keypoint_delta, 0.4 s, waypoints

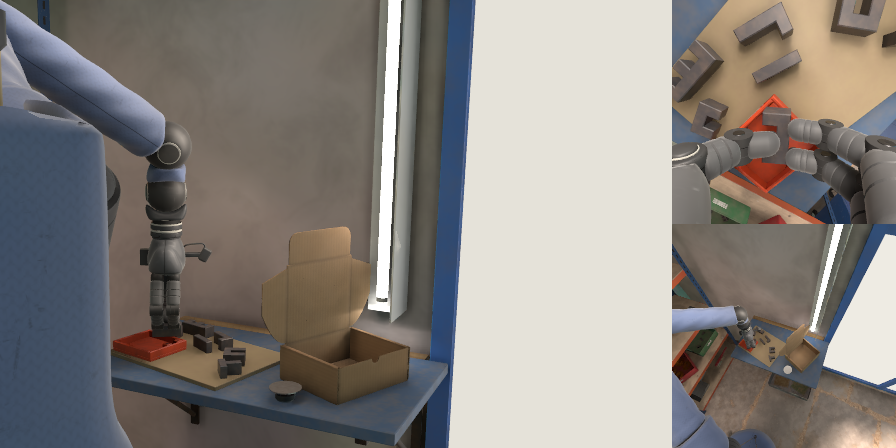R -317 452 1411, 0 100 0, 15 0 -99, 6, tips 0 -15 159, 15 13 160, -15 12 160. Base. Camera 516, 1 17 99, 100 -3 0

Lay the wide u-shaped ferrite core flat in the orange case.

R437499493513500493487500508t500507495i500494497m500495498 B500500500
